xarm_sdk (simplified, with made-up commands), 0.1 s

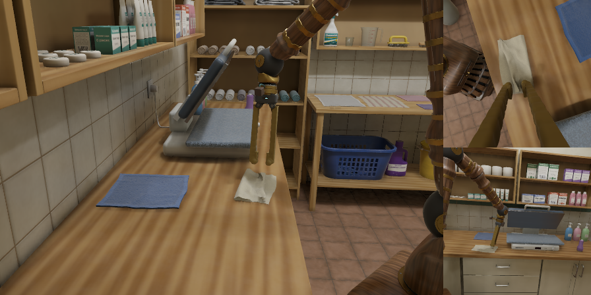R 572 145 971, -13 19 -97, 83 55 0, 28. Camera -241 1030 1415, 72 -62 -32, -65 -76 0
arm.set_servo_cartesian([571.7, 145.2, 970.5, -179.8, -13.0, 123.7])
arm.set_gripper_position(171)

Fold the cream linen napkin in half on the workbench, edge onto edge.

arm.set_servo_cartesian([578.2, 140.0, 969.6, -179.9, -12.3, 123.7])
